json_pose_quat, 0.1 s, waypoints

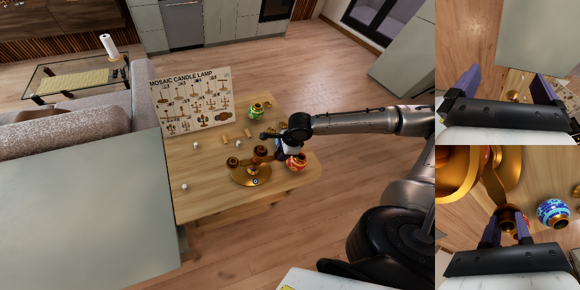R 288 -474 160, 0 0 -100, 74 -67 0, 29. L 420 310 445, 0 0 -100, 93 -36 0, 94. Base. Camera 212 -46 754, 40 -36 -84, -66 -75 0
{"right": {"position": [0.288, -0.474, 0.160], "rotation": [0.001, 0.914, 0.406, 0.000], "gripper": 0.029}, "left": {"position": [0.420, 0.310, 0.445], "rotation": [0.001, 0.825, 0.565, 0.000], "gripper": 0.094}, "base": [0.000, 0.000, 0.000]}

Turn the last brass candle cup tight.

{"right": {"position": [0.287, -0.475, 0.159], "rotation": [0.001, 0.913, 0.408, 0.000], "gripper": 0.039}, "left": {"position": [0.421, 0.310, 0.445], "rotation": [0.002, 0.827, 0.563, 0.000]}}
